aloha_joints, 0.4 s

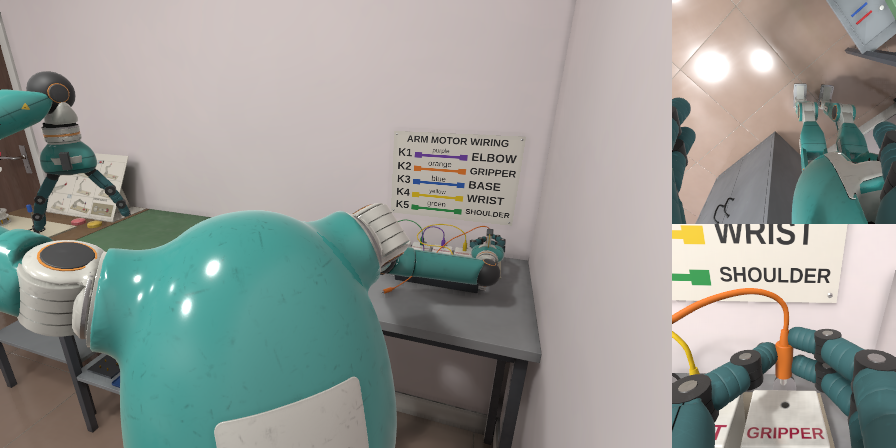R joints 64 33 129 85 34 -71 -13, 331 -831 932, 70 -71 0, -71 -70 7, 6, tips 0 -12 145, 12 10 146, -12 11 146. L joints 115 83 -61 112 -58 109 -27, 366 244 1179, 0 0 -100, 0 -100 0, 126, tips 0 75 145, 12 -74 147, -12 -74 147. Torso joints 461. Base. Camera -541 104 1453, 85 -39 -36, -42 -91 -1
[2.005, 1.440, -1.061, 1.961, -1.018, 1.901, -0.463, 1.00, 0.000, 0.075, 0.145, 0.012, -0.074, 0.147, -0.012, -0.074, 0.147, 1.112, 0.582, 2.245, 1.479, 0.593, -1.239, -0.227, 0.05, 0.000, -0.012, 0.145, 0.012, 0.010, 0.146, -0.012, 0.011, 0.146, 0.461, 0.000, 0.000, 0.000]

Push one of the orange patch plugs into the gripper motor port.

[2.004, 1.439, -1.061, 1.961, -1.019, 1.901, -0.463, 1.00, 0.000, 0.075, 0.145, 0.012, -0.074, 0.147, -0.012, -0.074, 0.147, 1.075, 0.573, 2.241, 1.444, 0.639, -1.229, -0.216, 0.00, 0.000, 0.004, 0.137, 0.012, -0.002, 0.141, -0.012, -0.001, 0.141, 0.461, 0.000, 0.000, 0.000]
